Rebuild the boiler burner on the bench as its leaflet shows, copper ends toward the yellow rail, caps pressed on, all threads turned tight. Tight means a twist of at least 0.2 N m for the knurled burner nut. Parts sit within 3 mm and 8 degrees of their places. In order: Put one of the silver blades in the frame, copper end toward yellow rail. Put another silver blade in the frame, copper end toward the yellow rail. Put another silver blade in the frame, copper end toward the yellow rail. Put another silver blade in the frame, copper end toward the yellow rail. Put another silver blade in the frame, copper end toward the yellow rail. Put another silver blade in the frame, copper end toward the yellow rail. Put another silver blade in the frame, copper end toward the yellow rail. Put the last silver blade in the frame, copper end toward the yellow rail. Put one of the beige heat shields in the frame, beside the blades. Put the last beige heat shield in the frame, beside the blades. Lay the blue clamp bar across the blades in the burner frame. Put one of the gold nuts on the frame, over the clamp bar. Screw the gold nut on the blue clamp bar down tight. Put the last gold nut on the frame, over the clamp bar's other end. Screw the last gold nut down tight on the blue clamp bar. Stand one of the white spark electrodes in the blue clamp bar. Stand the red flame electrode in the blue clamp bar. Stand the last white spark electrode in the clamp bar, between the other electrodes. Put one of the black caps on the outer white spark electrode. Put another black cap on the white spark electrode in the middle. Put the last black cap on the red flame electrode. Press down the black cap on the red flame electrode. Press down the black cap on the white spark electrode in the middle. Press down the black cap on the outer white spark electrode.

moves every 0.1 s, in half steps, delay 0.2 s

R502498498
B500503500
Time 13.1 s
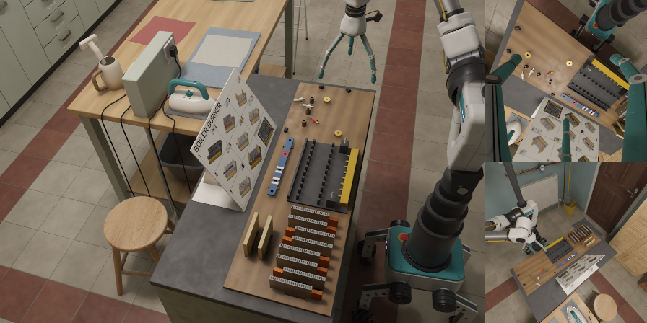C548 R571725546500600500477500403175t500404700i583548700m417548700e637660605

B498511501
B496523501
B495535502
B494545503
B492553503
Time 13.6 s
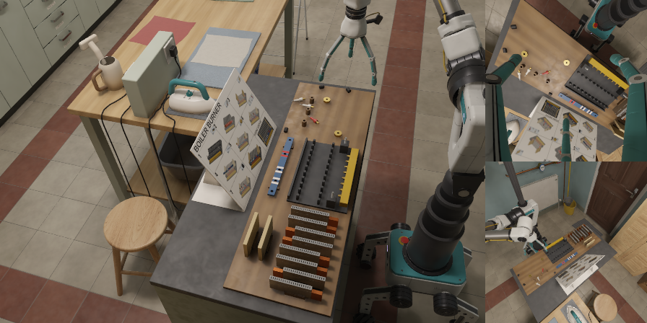C548 R570726539500600499477499403175t500404700i583548700m417548700e635659596

B491558503
B490562504
B490565504
B490566504
B490564504
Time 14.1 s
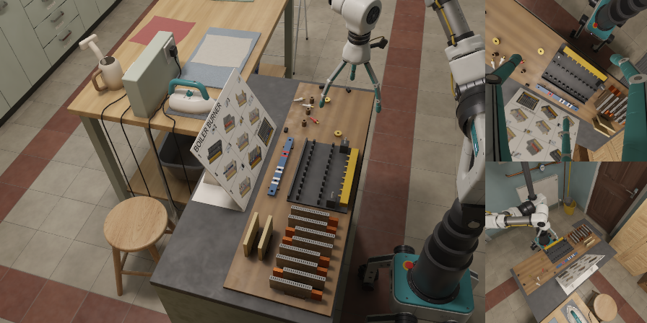C548 R566725504500600500478500402175t500404700i583548700m417548700e630659563

B491560504
B492554504
B493547503
B494538502
B496528502
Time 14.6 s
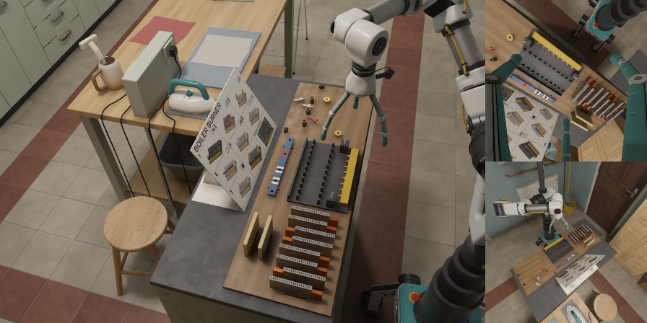C548 R563725471500600500480500402175t500404700i583548700m417548700e628661533

B497517501
hold
hold
hold
hold
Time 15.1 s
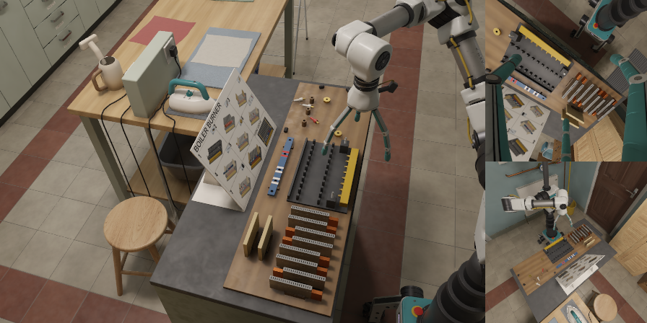C548 R563725463500600500480500402175t500404700i583548700m417548700e628661525

hold
hold
hold
hold
hold
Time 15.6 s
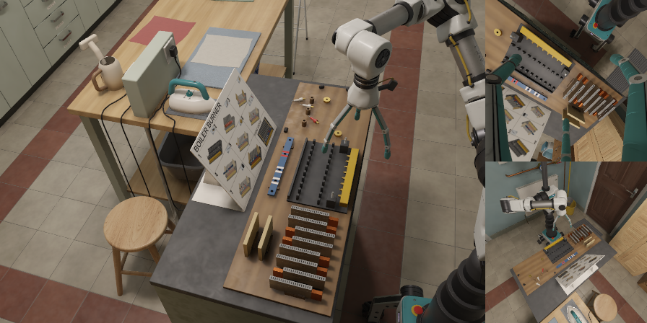C548 R563725464500600500480500402175t500404700i583548700m417548700e627660524

hold
Rt500502499i498499499m502499499
Rt500513503
Rt500522506i497498500m503498500
Rt500522505i495497500m505497500
Rt500522504i494497501m506497501
Rt500523502i494497500m506497500
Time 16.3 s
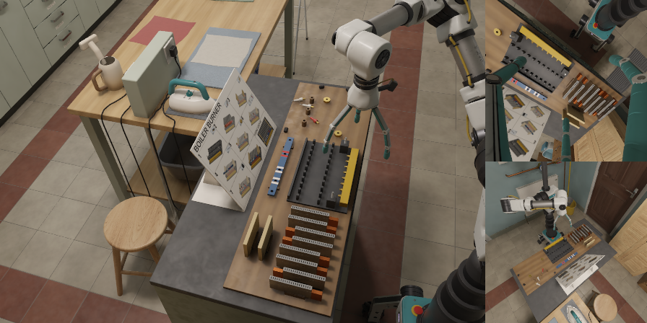C548 R563725463500600500480500402163t500421704i580546699m420546699e627660525

Rt500523501i495497500m505497500
Rt500522500
Rt500522499
Rt500522498
Rt500522496
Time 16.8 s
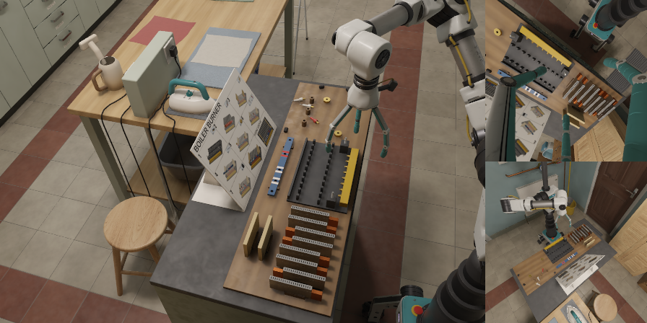C548 R563725463500600500480500402128t500454706i572541699m428541699e627660525

Rt500522495
Rt500521494
Rt500521493
Rt500520492
Rt500520491
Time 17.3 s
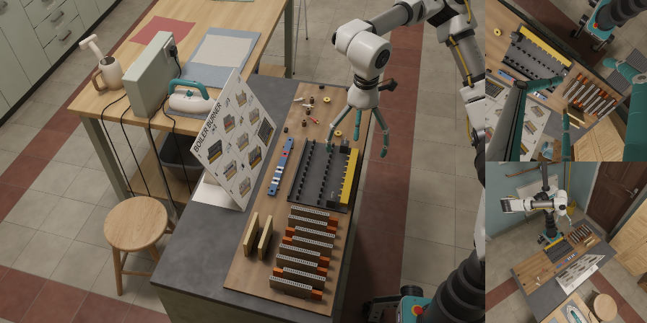C548 R563725464500600500480500402101t500494699i571541699m429541700e627660525

R503496493t500519490
Rt500518489
R503496493t500517488
Rt500517487
Rt500516487
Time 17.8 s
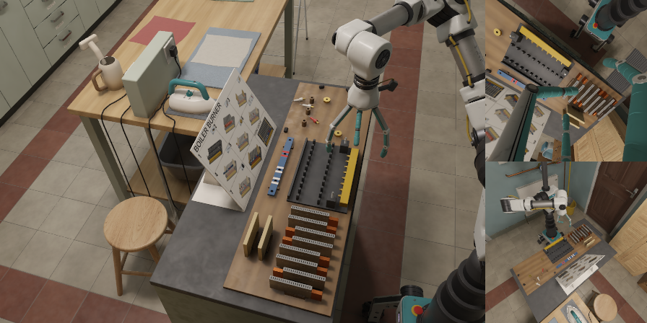C548 R563725463500600500480500402114t500526683i571541699m429541700e627660524

Rt500515486
Rt500512487
R499502496t500505494
R493514493t500503496
R482532491500502500500t500502496
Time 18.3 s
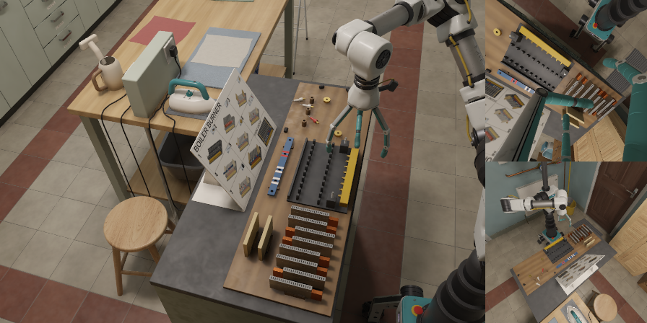C548 R563725463500600500480500402130t500550662i571541699m429541700e627660524

R468556490
R455578486500504500500t500501497e455520496
R442598484500506500500t500501497e440528493
R433612480500508502500t500501497e430530486
R429622478500510502500e423534481
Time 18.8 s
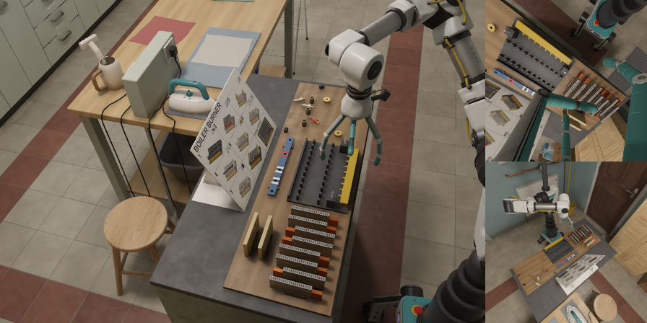C548 R558734462500600500479500402131t500552657i571541699m429541699e622661523

R429624478500510502500e423536478
R431620480500510502500e422542476
R438614481500508502500e429544478
R448600483500506502500
R463586488498504502500
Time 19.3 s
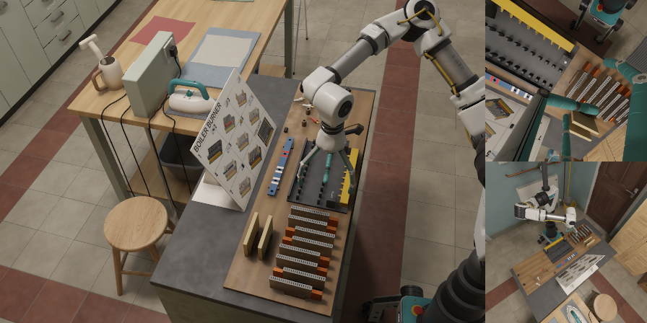C548 R541762458501600500471501404132t500553654i571541699m429541699e602669516

R480566491498504502500
R491546496
hold
R502508498
hold
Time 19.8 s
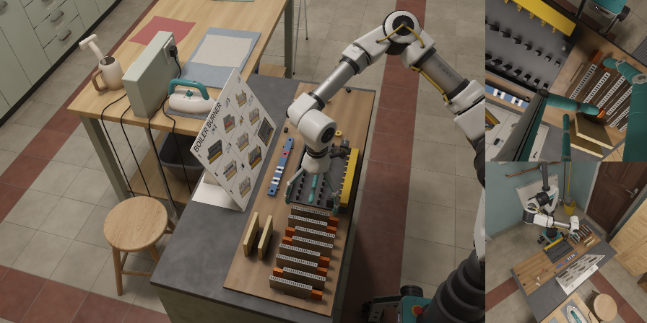C548 R535778456500600500468500405132t500553654i571541699m429541699e595674514

hold
R502510500
R502520500
R502530500e491522506
R500528500
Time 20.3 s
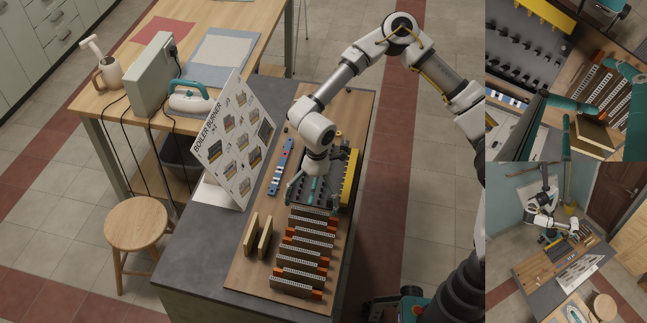C548 R535780456500600500468500405132t500553654i571541699m429541699e594675514

R500520500
hold
hold
hold
Ri495497501m505497501
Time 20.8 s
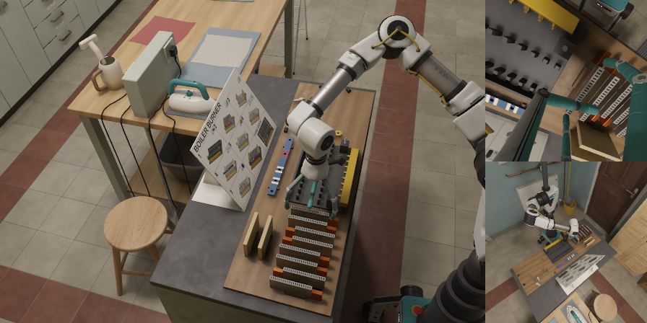C548 R535785456500600500468500405132t500553654i571541699m429541699e593677514

Ri493496502m507496502
Ri493496502m507496502
Ri493496501m507496501
Ri493496501m507496501
Ri493497501
Rm506499501
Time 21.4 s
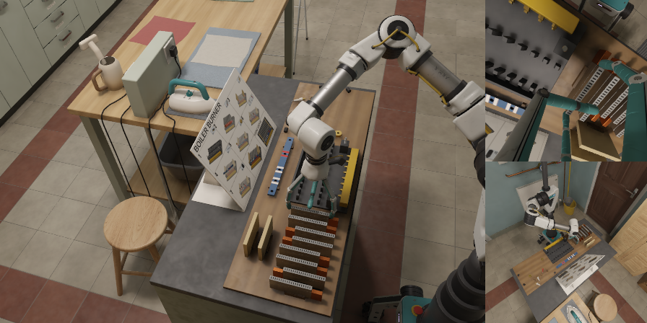C548 R535785456500600500468500405122t500553654i565537701m435537701e593677514

Ri494499501
hold
hold
R502482498
R502464498
R501436496
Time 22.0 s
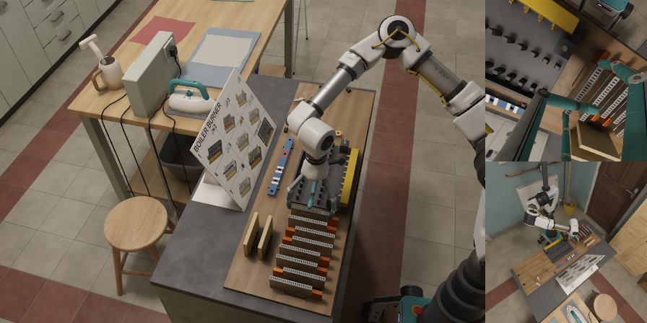C548 R535784456500600500468500405121t500553654i564536701m435536701e593677514

R504414499e525474506
R508398521e542472519
R515396550e559478536
R524422589e573496556
R534456618e582518570
